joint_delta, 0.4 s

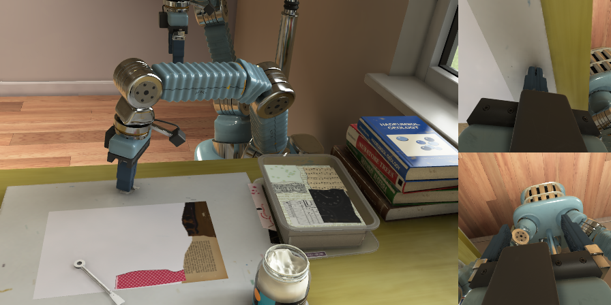R joints -46 23 20 64 -17 112 62, 307 57 881, 0 0 -100, 0 -100 0, 94. L joints 50 12 35 67 -21 91 -44, 458 486 760, 13 -5 -99, -42 -91 -1, 2. Torso joints 185. Camera 459 1265 1295, -23 -83 -51, -97 22 8

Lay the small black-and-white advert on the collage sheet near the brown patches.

R500499500500500500500500 L486509501465492530502502
